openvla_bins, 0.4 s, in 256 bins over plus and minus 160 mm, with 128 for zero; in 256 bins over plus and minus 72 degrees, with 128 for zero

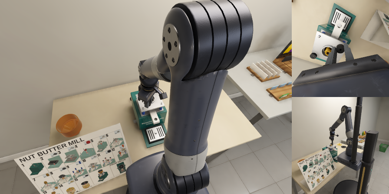R 13 30 713, 0 61 80, -51 69 -52, 25. Base. Head -17 53. Camera 850, 0 -61 -79

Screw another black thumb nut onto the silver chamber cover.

111 133 140 128 125 125 47 128 128 128 128 128
